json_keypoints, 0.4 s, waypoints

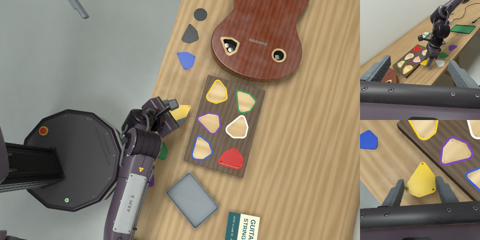R 559 -76 55, 56 12 -82, 21 -98 0, 60. L 478 199 328, 22 -93 -29, -91 -9 -39, 110. Camera 504 -238 993, 6 14 -99, 93 -37 0
{"right": {"points": [492.2, -90.0, 153.8, 550.8, -36.6, 55.2, 567.8, -114.6, 55.4]}, "left": {"points": [452.0, 311.1, 362.8, 418.9, 193.1, 302.7, 537.8, 205.3, 354.0]}}

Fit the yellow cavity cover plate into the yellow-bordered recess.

{"right": {"points": [526.6, -104.0, 182.4, 570.5, -39.6, 83.4, 604.2, -108.0, 83.3]}, "left": {"points": [451.9, 310.8, 362.9, 418.9, 192.9, 302.6, 537.7, 205.1, 354.0]}}
